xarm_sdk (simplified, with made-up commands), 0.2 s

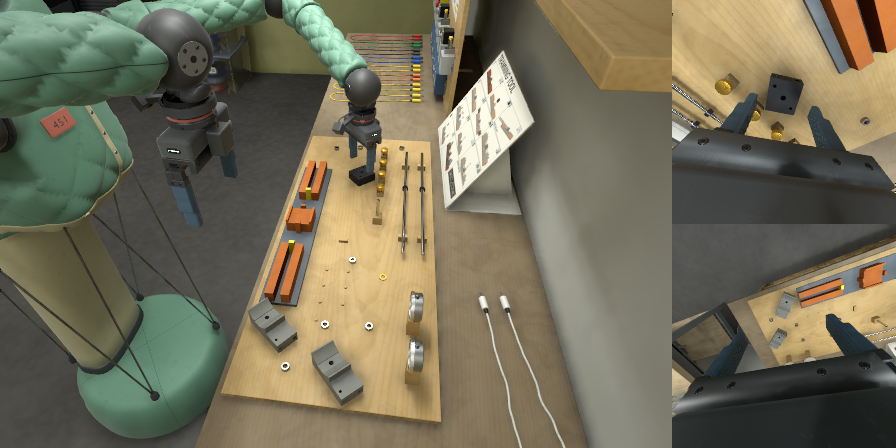R 599 -280 337, 0 0 -100, 9 100 0, 110. L 772 226 74, 0 0 -100, -64 77 0, 72. Base. Camera 867 -743 720, -13 73 -67, 99 15 -3
right.set_servo_cartesian([599.4, -279.7, 337.2, -179.8, -0.3, 174.9])
right.set_gripper_position(850)
left.set_servo_cartesian([771.9, 225.9, 73.8, 180.0, 0.0, -140.3])
left.set_gripper_position(554)
base.move(0.0, 0.0, 0.0)

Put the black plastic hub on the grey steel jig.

right.set_servo_cartesian([598.6, -279.7, 337.6, -179.8, -0.2, 174.9])
left.set_servo_cartesian([772.7, 225.4, 60.1, 180.0, 0.0, -140.0])
